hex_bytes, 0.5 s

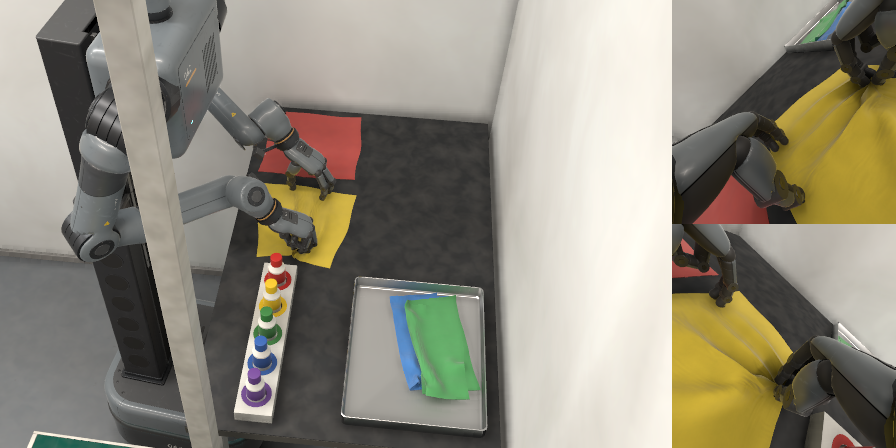R -57 1474 1281, 1 100 0, 100 -1 3, 0, tips 18 40 122, 24 56 125, 6 56 124, -14 43 56. L -35 1470 1467, 0 100 -1, -95 0 30, 64, tips 17 -6 124, 27 -86 125, 6 -87 124, -13 -40 67. Base. Camera 1492, 2 74 68, 100 -2 0

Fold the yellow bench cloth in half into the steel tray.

800800800800800800FFF80080D7FE8008008008008008008008008008287FE7E28297F88005B58007F37FD800800800800800800800800800800800800
